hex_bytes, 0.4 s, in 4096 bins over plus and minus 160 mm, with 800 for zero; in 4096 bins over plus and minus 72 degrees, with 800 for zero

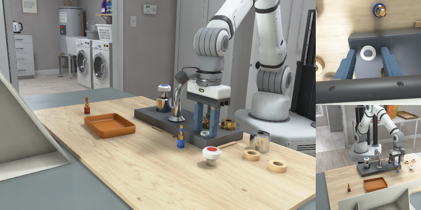R 133 259 748, 1 100 0, -60 0 80, 43. Camera 1117, 1 26 97, 100 -3 0

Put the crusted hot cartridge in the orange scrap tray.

75287C4DC800800800BAB
